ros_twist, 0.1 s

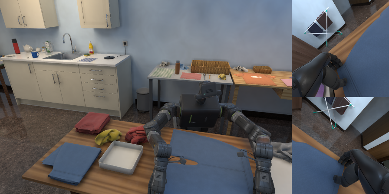R 818 -307 18, 0 0 -100, 97 -22 0, 43, tips 15 18 124, 21 76 125, 4 76 125, -12 76 122, -27 78 110. L 802 142 18, 0 0 -100, -97 24 0, 42, tips 15 -18 124, 21 -75 125, 4 -76 125, -12 -76 122, -27 -78 110. Base. Camera 1453 -330 843, -91 -5 -42, -5 100 -2

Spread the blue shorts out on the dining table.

right_twist: {linear: {x: 0.000, y: -0.001, z: -0.011}, angular: {x: 0.00, y: 0.00, z: 0.00}}
right_gripper: {position: 0.043}
right_thumb: {thumb_x: 0.000, thumb_y: 0.000, thumb_z: 0.000}
right_index: {index_x: 0.000, index_y: 0.000, index_z: 0.000}
right_middle: {middle_x: 0.000, middle_y: 0.000, middle_z: 0.000}
right_ring: {ring_x: 0.000, ring_y: 0.000, ring_z: 0.000}
right_little: {little_x: 0.000, little_y: 0.000, little_z: 0.000}
left_twist: {linear: {x: -0.002, y: -0.002, z: -0.010}, angular: {x: 0.00, y: 0.00, z: 0.00}}
left_gripper: {position: 0.042}
left_thumb: {thumb_x: 0.000, thumb_y: 0.000, thumb_z: 0.000}
left_index: {index_x: 0.000, index_y: 0.000, index_z: 0.000}
left_middle: {middle_x: 0.000, middle_y: 0.000, middle_z: 0.000}
left_ring: {ring_x: 0.000, ring_y: 0.000, ring_z: 0.000}
left_little: {little_x: 0.000, little_y: 0.000, little_z: 0.000}
cmd_vel: {linear: {x: 0.000, y: 0.000}, angular: {z: 0.00}}
